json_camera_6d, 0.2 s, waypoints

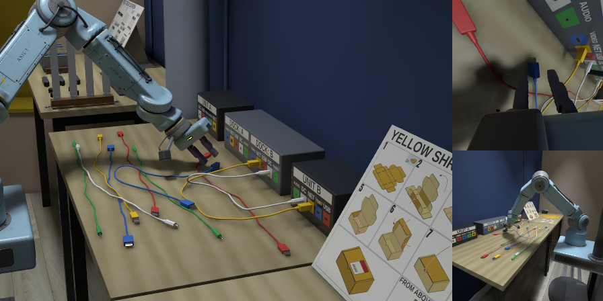R -57 21 1743, 66 73 19, 69 -48 -54, 30. Base. Camera 608, 0 -95 -32
{"arm": {"position": [-0.057, 0.021, 1.743], "rotation": [0.304, -0.487, 0.818, 0.691, -0.478, -0.542], "gripper": 0.030}, "base": [0.000, 0.000, 0.000]}

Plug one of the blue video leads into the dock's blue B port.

{"arm": {"position": [-0.057, 0.018, 1.742], "rotation": [0.331, -0.500, 0.801, 0.763, -0.357, -0.538], "gripper": 0.030}, "base": [0.000, 0.000, 0.000]}
